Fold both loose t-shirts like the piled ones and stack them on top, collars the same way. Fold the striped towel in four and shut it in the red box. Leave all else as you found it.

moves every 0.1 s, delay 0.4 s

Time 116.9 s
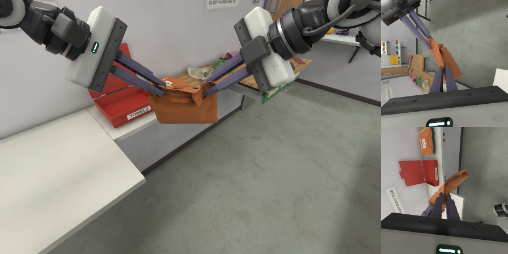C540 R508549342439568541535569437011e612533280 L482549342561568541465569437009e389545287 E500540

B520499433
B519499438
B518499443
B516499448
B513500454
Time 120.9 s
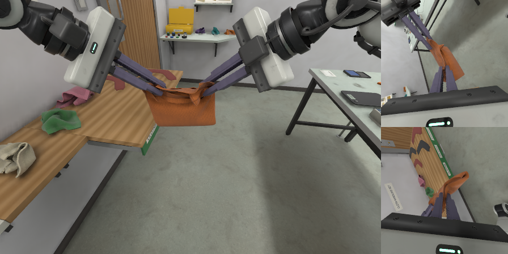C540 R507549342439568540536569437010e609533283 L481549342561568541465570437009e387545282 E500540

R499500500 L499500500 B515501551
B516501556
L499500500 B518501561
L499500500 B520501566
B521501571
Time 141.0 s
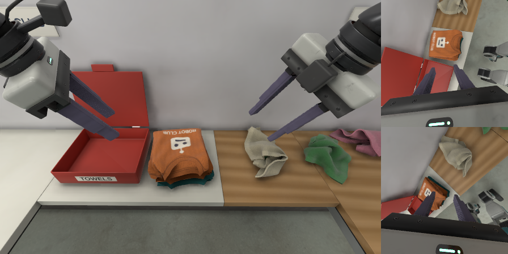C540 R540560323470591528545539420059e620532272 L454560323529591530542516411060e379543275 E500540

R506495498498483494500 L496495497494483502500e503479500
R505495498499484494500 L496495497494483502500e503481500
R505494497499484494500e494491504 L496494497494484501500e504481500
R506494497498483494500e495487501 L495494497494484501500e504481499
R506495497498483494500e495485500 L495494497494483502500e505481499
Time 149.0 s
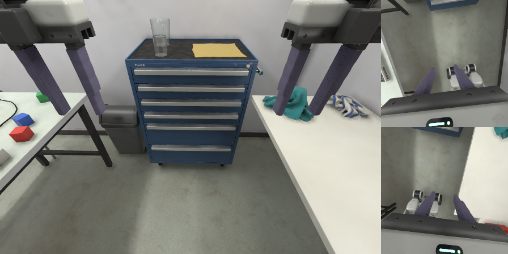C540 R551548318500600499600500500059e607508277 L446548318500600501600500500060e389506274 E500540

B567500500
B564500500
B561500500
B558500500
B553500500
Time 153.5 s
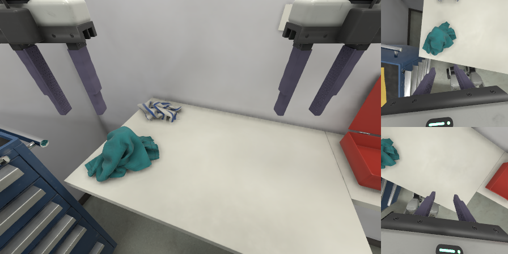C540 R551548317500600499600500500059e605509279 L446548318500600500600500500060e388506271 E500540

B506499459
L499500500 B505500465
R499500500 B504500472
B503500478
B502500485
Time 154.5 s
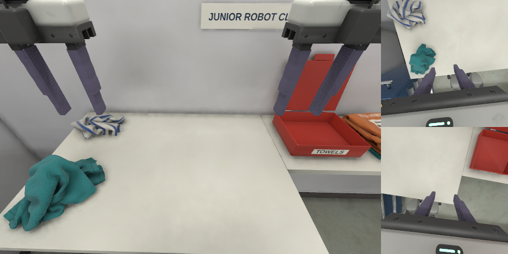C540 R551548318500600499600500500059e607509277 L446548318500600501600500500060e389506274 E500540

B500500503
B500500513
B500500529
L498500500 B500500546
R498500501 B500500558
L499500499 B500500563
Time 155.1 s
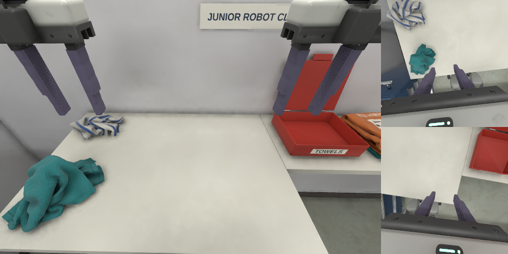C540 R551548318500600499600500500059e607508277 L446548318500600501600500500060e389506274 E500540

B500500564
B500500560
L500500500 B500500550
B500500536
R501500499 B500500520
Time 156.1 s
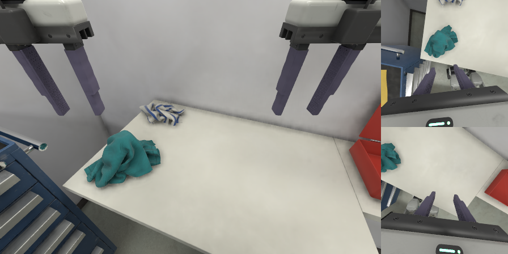C540 R550548318501600499600499500059e607508277 L446548318501600501600499500060e389506274 E500540

hold
hold
R492504501501499500472e498496499 L498504502500507501468e500498499
R485508501502497501500e495492499 L495508504499513501500e500497498
R482509501502497501500e495496502 L494509505499515502500
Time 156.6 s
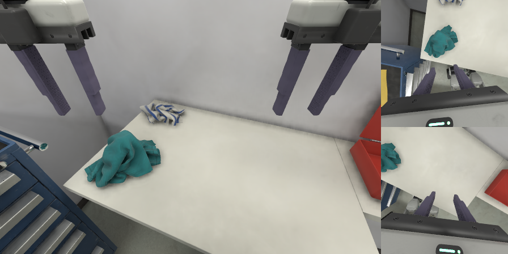C540 R551548318500600499600500500059e607509277 L446548318500600501600500500060e389506274 E500540

R482508502502497501500e494499505 L495508505499516502500
R482509502502497501500 L495509505499516502500
R482509502503497501500 L494509505500515502500
R482508502503497501500 L494509505500515501500
R482508501502497501500 L495509504499516501500
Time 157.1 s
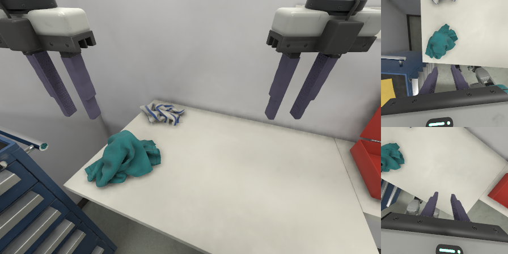C540 R543552318499600502600501504031e604507278 L444552320498600499598502478027e390506275 E500540

R482509501502497502500 L495509505499516502500
R483509502502497502500 L495509505499515502500
R483509502502497501500 L495509505500515502500
R482509501503497501500 L494508505500515502500e499502500
R482509501503497501500 L494508505499515502500
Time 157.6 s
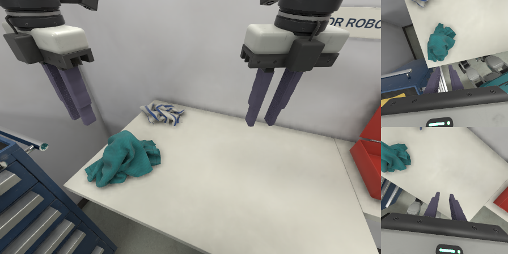C540 R534556319498600506600502509031e601507281 L441557322495600499588504452028e389509276 E500540

R482508502502497501500e491499505 L495509504499515502500
R482509502502497501500e491499505 L495509504499516502500
R482509502503497501500e492501505 L495509505500516501500
R483509501502497501500 L495508505500515501500
R483509501502497501500 L494509505499515502500
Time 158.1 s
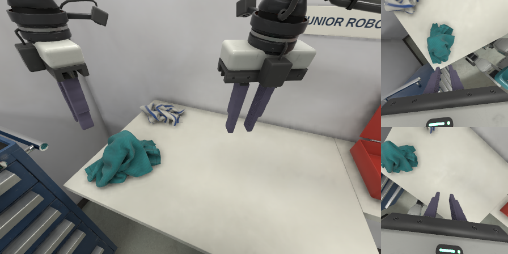C540 R524561320495599511599503515031e597508284 L438561325491600499570506429028e389511277 E500540

R482509502503497502500e491507508 L494509505499515502500
R482508502502497502500 L495509505499515502500
R482508502502497501500 L495509504499515502500
R482509502503497501500 L495509505500515502500
R483509502503497501500 L495508505500515501500
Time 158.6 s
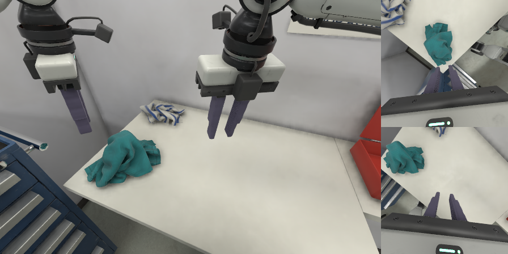C540 R514567321492599515598504522031e590510289 L435567328488599501543506410028e388515278 E500540

R483509501502497501500 L495508504499516502500
R482509501502497501500 L495509504499516502500
R482508502502497501500 L494509505500515502500e497502498
R482508502503497501500 L494509505499515501500e498500498
R482510501503497502500 L494509505499515501500e497503498
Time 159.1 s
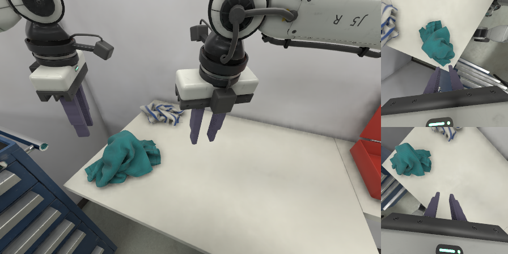C540 R505571322490598519596505527031e585511291 L432571330486599503517506402028e387517278 E500540

R480515502503496501500 L493513504499512502500
R477520503503496501500 L492518502499509502500
R475522503504496501500 L490521502499509501500
R475522503504496501500 L490521502499509501500
R476522503504496500500 L490521502499508501500
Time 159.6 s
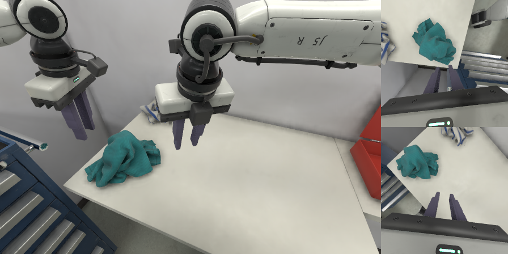C540 R493578323487596523594505534031e576514295 L428577333484598506486504401028e385520278 E500540

R476522503504496500500 L491520502499508501500
R475522503504495501500 L491520502499508501500
R476522503503495501500 L490520502499508501500
R476522503503496501500 L491521502499509501500
R475522503504496501500 L491521502499509502500
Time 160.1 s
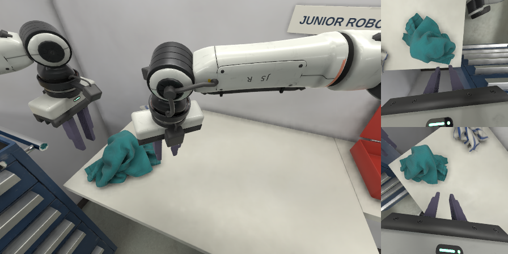C540 R481589325485595528591503540031e567518298 L424588334483598507471501404028e383524277 E500540

R475522503504496501500 L490520502499508502500
R478521503504496501500 L491519502499507501500
R486513502 L495511502500505500500
hold
hold
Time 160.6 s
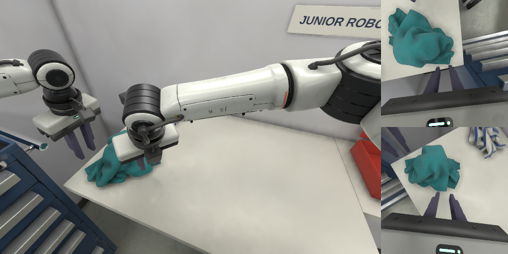C540 R467601326481593533588501548031e555525300 L418599335481598507456498410028e380529275 E500540

L500500500
R500501500 L500502500
R499505503500499500500 L499507500500501501500
R498510505 L499513500499502501500
R497513506 L498517500499503501500
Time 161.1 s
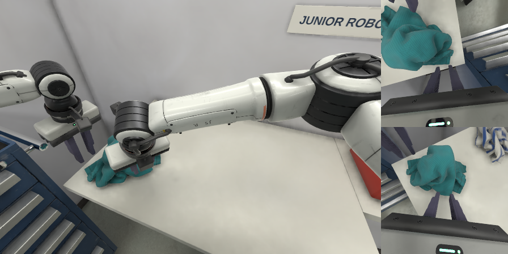C540 R462606327480592535586500550031e550528300 L416603336481598508451498413028e379532275 E500540

R497513507 L498518499500503501500
R497512507500499500500 L499517499500503501500
R497511506 L498515500500503501500
R498509504 L499511501
R499507501 L500507500
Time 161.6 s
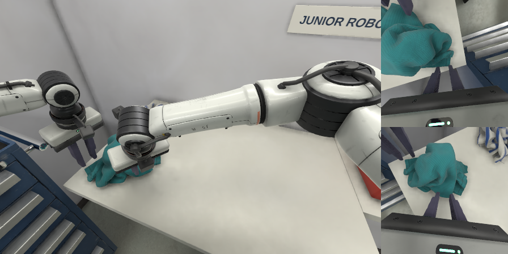C540 R461610329479592534586500551031e549531301 L416609336480598508448496415028e380533275 E500540

R499505500 L500506500
R499505501 L500505500
R500505501 L500505500
R500505500 L500505500
R500505500
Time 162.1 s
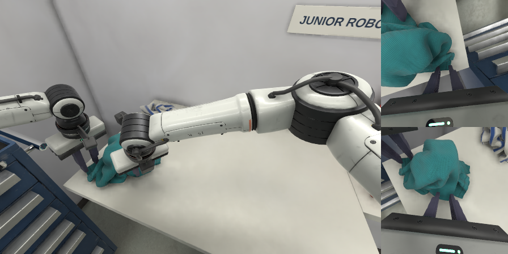C540 R460615332479592534585500552031e547535301 L415616336479597509445496417028e380536275 E500540

hold
hold
hold
R500505500500500500497 L500504500499500500497
hold
hold
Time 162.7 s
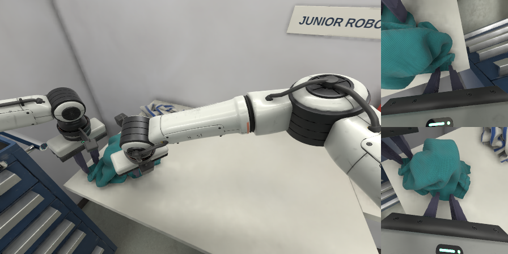C540 R460616332479591535585500552031e546535301 L415617336479597509445496416027e379537276 E500540

R500505500499499500497
L500504499499500500497
R500505500499500500497 L499504499499500500497
hold
R500505499499500500497 L499504498499500500497
hold
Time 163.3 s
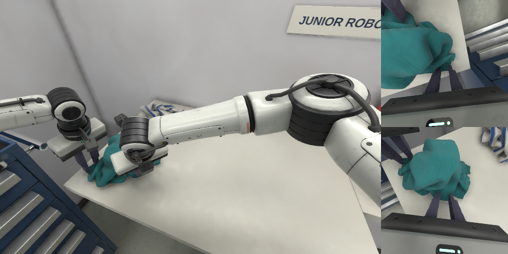C540 R460616332479591536585499552026e546535301 L415617336479597509445496416024e380537276 E500540

R500505499499500500497 L499504499499500501497
hold
R500505499499500500497 L498504499499500500497
hold
R500505499499500500497 L499504498499500501497
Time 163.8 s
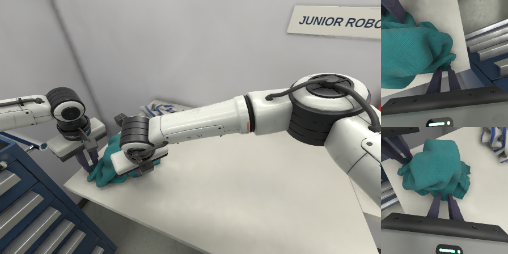C540 R460616332479591536585499552022e546535301 L415617336480597509445497416019e379537275 E500540

hold
R500505499499500500497 L499504499499500500497
hold
R500505499499500500497 L498503499499500500497
hold
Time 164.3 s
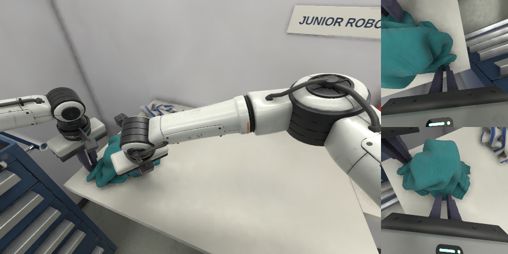C540 R460616332479591536585499552015e546535301 L416617336479597510445496416011e380537276 E500540

R500505499499500500497
L499504499
R500505499499500500497
L499504499499500501507
hold
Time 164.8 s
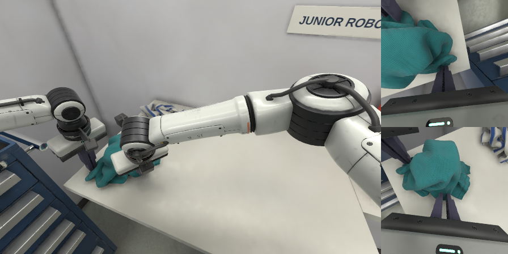C540 R460616332479591536585499552011e546535301 L415617336480597509445496416003e379537276 E500540

L499504499499500500500
hold
hold
hold
hold
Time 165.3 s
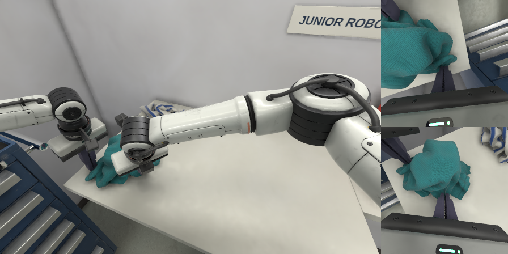C540 R460616332479591535585500552003e546535301 L415617336479597509445496416003e380537276 E500540

R505491499499502500500 L501489500499500499490
R510477499499504500500 L503475502498499498500
R512467500499504501500 L504466503499498497500
R512466499499504501500 L504466502499499497500e501484499
R511467499499504500500e511477497 L504466503499499497500
R512468499500505500500e510479497 L505467503499499498500
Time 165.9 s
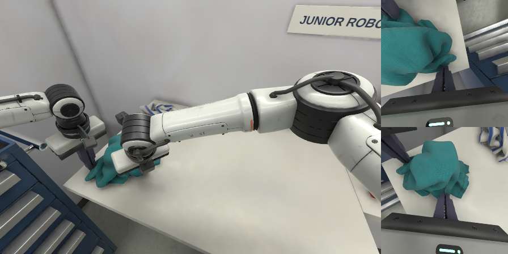C540 R462611332480591535587500550003e549532301 L416612336481598508446496416002e380535275 E500540

R512467500500505500500e511482497 L505467503499499498500
R512468499499505501500e511482496 L505467503499499497500
R515470500500506501500 L508469504501498496500
R519471499501508500500 L512472505502498496500
R521472499501509500500 L513472506502499496500
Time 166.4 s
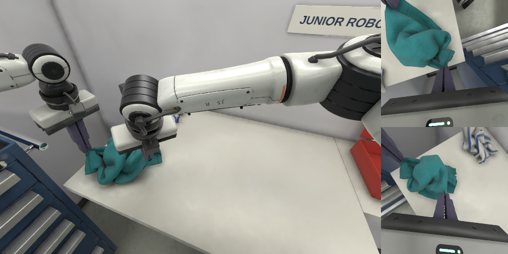C540 R469593331481591536591502542003e555521300 L419593338486599506447497415002e381528276 E500540

R521473499501509500500 L513473506502499496500
R521473499501510500500 L513472506503498496500
R520472499502510501500 L514472506503498496500
R520472499501509501500 L514472506502498496500
R521473500501509500500 L513473506502498495500
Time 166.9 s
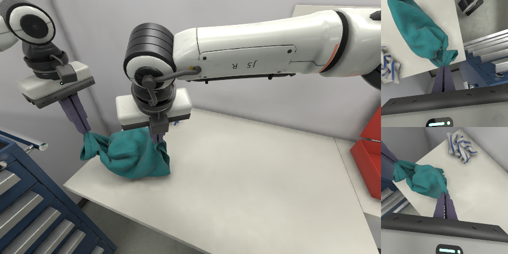C540 R479577331486591540596502528003e563512296 L425576341493599508450504414002e383523277 E500540

R521473499501510500500 L513473506503499495500
R520472499501510500500 L513472506503499496500e507487501
R521472499501509501500 L513472506503498496500
R521473499502509501500 L514472506503498495500
R520473499503509500500 L516473504503498494500
